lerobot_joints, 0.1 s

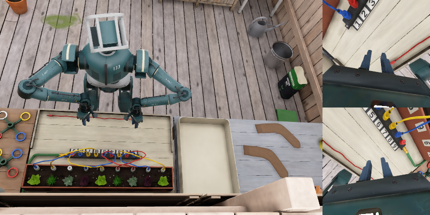R joints 105 36 -115 135 71 -74 41, 348 -117 187, 26 -2 -96, 84 -49 24, 27. L joints 79 58 -104 139 53 -80 27, 331 196 131, 26 3 -96, -83 -50 -24, 27. Torso joints 458. Base. Camera 1037 91 1775, -45 15 -88, 3 99 16
{"right_j1.pos": 104.7, "right_j2.pos": 35.5, "right_j3.pos": -115.1, "right_j4.pos": 134.5, "right_j5.pos": 71.5, "right_j6.pos": -73.7, "right_j7.pos": 41.2, "right_grip.pos": 25, "left_j1.pos": 78.6, "left_j2.pos": 57.6, "left_j3.pos": -103.6, "left_j4.pos": 139.0, "left_j5.pos": 52.6, "left_j6.pos": -80.1, "left_j7.pos": 27.0, "left_grip.pos": 25, "t1.pos": 457.9, "forward.pos": 0.0, "left.pos": 0.0, "turn_left.pos": 0.0}

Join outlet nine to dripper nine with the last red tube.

{"right_j1.pos": 104.8, "right_j2.pos": 39.3, "right_j3.pos": -120.2, "right_j4.pos": 137.5, "right_j5.pos": 72.3, "right_j6.pos": -77.1, "right_j7.pos": 33.6, "right_grip.pos": 25, "left_j1.pos": 78.6, "left_j2.pos": 50.0, "left_j3.pos": -105.1, "left_j4.pos": 138.1, "left_j5.pos": 56.3, "left_j6.pos": -88.4, "left_j7.pos": 27.2, "left_grip.pos": 25, "t1.pos": 457.8, "forward.pos": 0.0, "left.pos": 0.0, "turn_left.pos": 0.0}
